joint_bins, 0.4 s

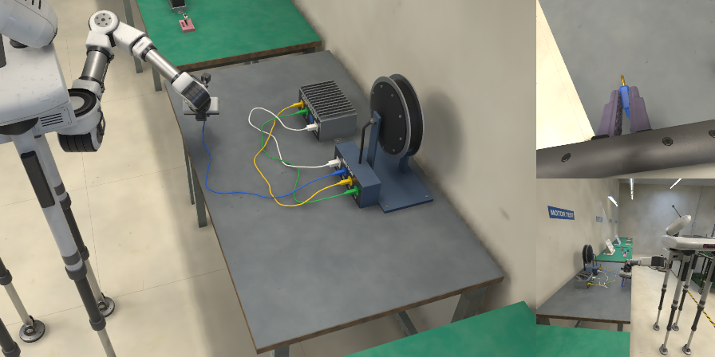R joints -68 113 95 134 105 98 -134, 638 136 71, 24 59 -77, 92 -38 0, 11. Torso joints 533. Base. Camera 249 -1373 1222, 27 67 -69, 92 -38 -1

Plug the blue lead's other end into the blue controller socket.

148 114 120 103 151 116 185 0 128 128 128 128
